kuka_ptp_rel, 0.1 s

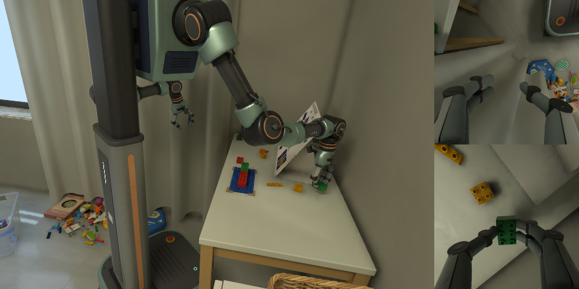R joints 15 27 73 25 -87 -4, 493 -440 55, 4 -2 -100, 100 -6 4, 25, tips 0 -22 145, 12 21 147, -12 21 147. L joints -30 8 130 0 -80 -1, 334 277 104, 34 9 -94, -94 13 -33, 43, tips 0 31 145, 12 -30 147, -12 -30 147. Torso joints 761. Base. Camera -383 -833 569, 60 69 -40, 77 -63 6

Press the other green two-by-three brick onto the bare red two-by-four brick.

R: PTP_REL {A1 -5.16, A2 1.17, A3 7.45, A4 -0.35, A5 1.04, A6 5.92}
R: GRIP(10.7)
L: PTP_REL {A1 0.07, A2 0.02, A3 -0.07, A4 0.03, A5 -0.02, A6 0.00}
